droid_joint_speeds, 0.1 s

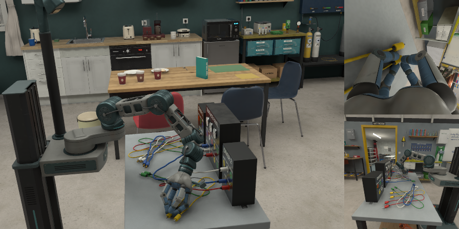R joints -16 44 68 79 58 27 114, 444 -369 26, -46 -61 -64, -84 8 54, 11, tips 0 -21 157, 10 0 153, 0 9 153, -20 0 157. Torso joints 589. Base. Camera 348 -1524 862, 9 93 -35, 99 -11 -3

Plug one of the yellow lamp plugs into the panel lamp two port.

[-0.02, 0.01, -0.09, 0.04, 0.03, 0.04, -0.04, 1.00, 0.000, 0.015, -0.007, -0.010, 0.000, -0.013, 0.000, 0.000, 0.000, 0.020, 0.000, -0.016, 0.001, 0.000, 0.000, 0.00]
